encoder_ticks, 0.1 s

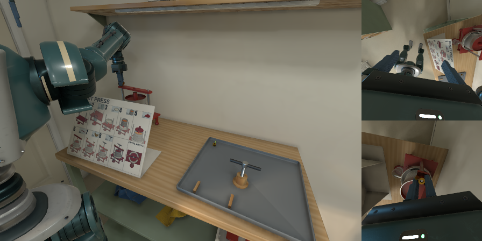R joints -61 139 27 47 -44 77 -64, 557 -497 259, 0 -1 -100, 80 -60 0, 17. L joints 150 -15 -131 45 -14 104 -134, 411 -66 553, 0 0 -100, 0 -100 0, 110. Torso joints 492. Base. Camera -475 -191 522, 71 -54 -45, -59 -81 2
1352,3635,2352,2582,1548,2928,1315,17,3755,1882,563,2557,1886,3236,524,110,492,0,0,2048

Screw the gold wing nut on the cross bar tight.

1349,3637,2351,2577,1552,2928,1330,40,3754,1882,562,2556,1886,3237,524,110,492,0,0,2048
